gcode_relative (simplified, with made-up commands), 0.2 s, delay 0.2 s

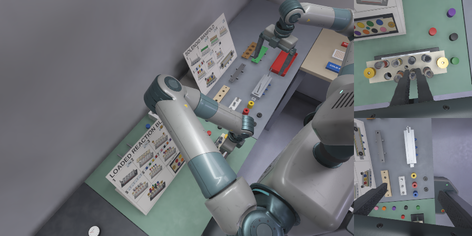R 404 -433 323, 0 0 -100, -100 8 0, 128. L 326 -58 99, 16 2 -99, 16 -99 0, 16. Base. Camera 153 405 1095, 38 -37 -85, -71 -70 -1

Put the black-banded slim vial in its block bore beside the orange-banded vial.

T1 G91 G1 X22.4 Y20.5 Z-6.1 A-0.7 B0.0 C4.8 S119.0
T2 G91 G1 X-0.3 Y0.0 Z1.4 A0.1 B-0.1 C0.0 S29.5
